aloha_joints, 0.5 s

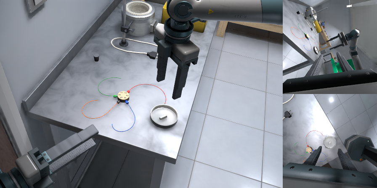R joints 104 27 -100 87 -78 87 -35, 661 -132 150, 0 0 -100, -100 -8 0, 70. L joints 20 38 -13 113 113 -53 -159, 574 131 154, 28 -96 0, -24 -7 97, 58. Torso joints 636. Camera 173 229 717, 61 -34 -71, -44 -90 6
[0.341, 0.663, -0.226, 1.970, 1.967, -0.922, -2.770, 0.46, 1.811, 0.472, -1.738, 1.526, -1.357, 1.524, -0.617, 0.54, 0.636]

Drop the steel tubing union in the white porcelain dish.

done
